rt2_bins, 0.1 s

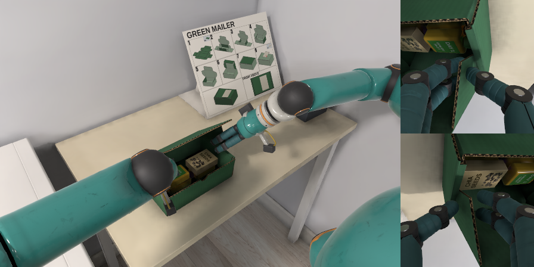R 526 -108 104, 58 33 -75, -27 94 21, 20, tips 0 -19 145, 12 19 148, -12 18 146. L 527 90 106, 57 -34 -75, 30 93 -20, 0, tips 0 6 144, 12 -9 148, -12 -7 146. Base. Camera 108 308 617, 60 -49 -64, -62 -78 2

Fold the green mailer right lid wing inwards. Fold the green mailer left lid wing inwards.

0 128 128 128 128 128 128 112 128 126 129 128 135 128 128 135 127 128 128 128 128 128 128 255 128 128 128 128 128 128 128 128 128 128 128 128
